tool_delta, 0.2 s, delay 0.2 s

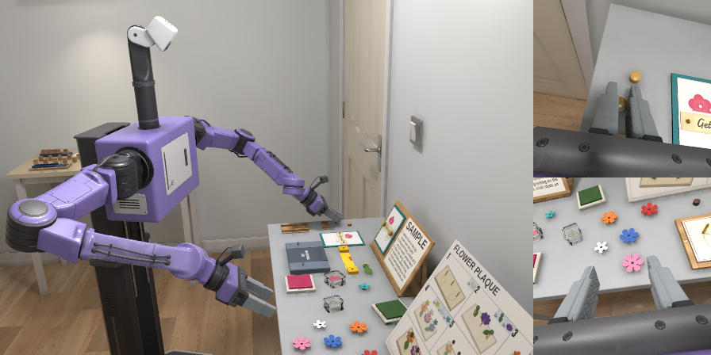R -29 628 951, 82 58 6, 7 0 -100, 60. L 229 721 1627, 77 64 4, 5 0 -100, 15. Base. Camera 750, -2 32 95, 100 5 0

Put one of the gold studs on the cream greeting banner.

R500500500 L510574483500500500485 B500500500
